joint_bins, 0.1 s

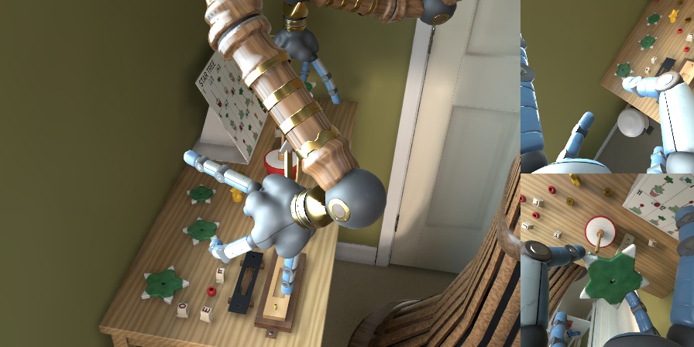R joints 46 31 -83 106 31 -108 140, 575 -111 274, 0 -2 -100, -8 -100 2, 99, tips 0 -59 178, 130 0 170, 0 59 178, -129 0 170. L joints 23 89 139 125 -51 -104 -78, 418 531 363, 76 -19 -63, -16 -98 10, 75, tips 0 47 179, 145 0 158, 0 -47 179, -145 0 159. Torso joints 671. Base. Camera 69 1177 1034, 34 -72 -60, -91 -42 0

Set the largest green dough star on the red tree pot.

119 129 131 124 128 130 133 110 128 128 128 128 128 128 128 128 128 128 128 128 128 128 128 128 128 128 128 97 128 128 128 128 128 128 128 128 128 128 128 128 128 128 128 128
